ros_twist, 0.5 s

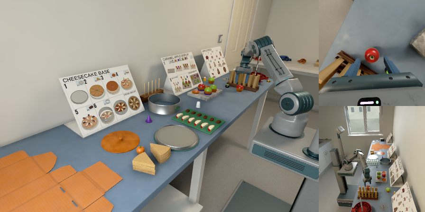R 480 -461 83, -1 0 -100, 73 68 -1, 70. Base. Camera 0 1135 544, 58 -70 -42, -76 -65 3

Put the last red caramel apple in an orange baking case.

twist: {linear: {x: 0.000, y: -0.001, z: -0.016}, angular: {x: 0.00, y: 0.00, z: 0.00}}
gripper: {position: 0.070}
cmd_vel: {linear: {x: 0.000, y: 0.000}, angular: {z: 0.000}}
